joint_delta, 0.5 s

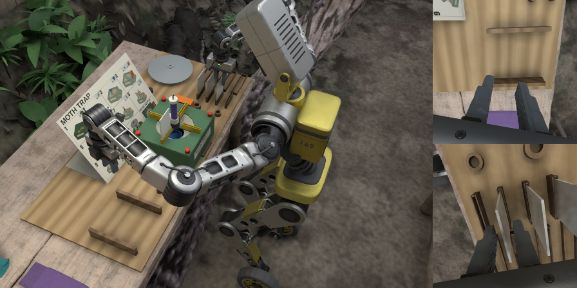R joints 108 62 -113 120 -86 80 -34, 375 -251 123, 0 0 -100, 100 1 0, 22. L joints 123 63 -108 80 -78 104 -89, 456 420 283, 0 0 -100, -97 25 0, 29. Torso joints 348. Base. Camera -113 1003 1289, 24 -60 -76, -92 -40 3

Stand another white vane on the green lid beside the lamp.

R500500500500500500500478 B500500500
